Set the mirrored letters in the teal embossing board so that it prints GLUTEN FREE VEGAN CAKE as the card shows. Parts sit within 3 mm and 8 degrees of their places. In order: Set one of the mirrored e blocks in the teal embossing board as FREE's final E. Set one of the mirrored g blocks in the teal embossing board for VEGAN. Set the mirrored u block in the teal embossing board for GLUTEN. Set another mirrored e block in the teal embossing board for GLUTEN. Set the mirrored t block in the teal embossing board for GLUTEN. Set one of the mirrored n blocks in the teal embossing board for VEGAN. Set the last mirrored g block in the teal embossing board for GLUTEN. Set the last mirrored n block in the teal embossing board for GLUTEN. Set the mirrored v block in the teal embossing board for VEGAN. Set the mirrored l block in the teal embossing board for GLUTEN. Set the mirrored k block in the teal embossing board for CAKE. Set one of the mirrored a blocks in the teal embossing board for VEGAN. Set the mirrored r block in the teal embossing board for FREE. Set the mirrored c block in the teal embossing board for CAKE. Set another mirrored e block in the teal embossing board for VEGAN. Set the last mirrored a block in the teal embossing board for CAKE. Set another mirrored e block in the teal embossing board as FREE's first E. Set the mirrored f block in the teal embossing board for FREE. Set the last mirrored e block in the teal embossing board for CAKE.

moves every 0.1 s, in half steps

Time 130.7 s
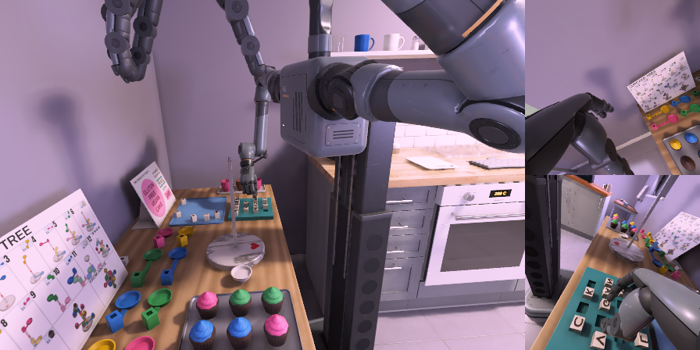C519 R481622538518598503482506402017t517523623i526569625m506544575r487540567e501491574 L484497321500600501597500524096t517513622i529394623m506393625r482393621e574509330

R393502439498482516500
R393502439496480516500
R394500437497480514500e458540492
R398500439497482514500e449540483
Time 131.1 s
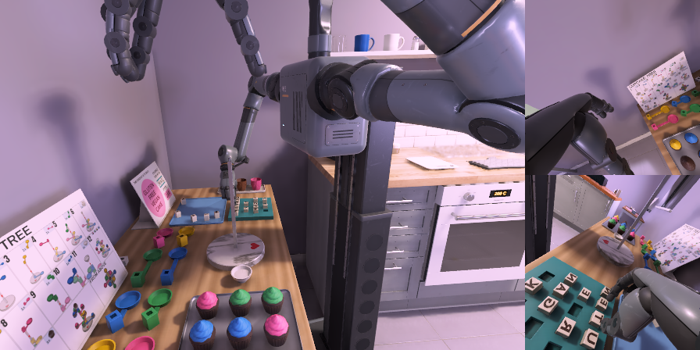C519 R460622527508600502494503400017t517523623i526569625m506544575r487540567e494500573 L484497321500600501597500524096t517513622i529394623m506393625r482393621e574509330

R409504448497484514500e455540484
R426510459497488512500
R451512471497492507500
R472512484498494506500
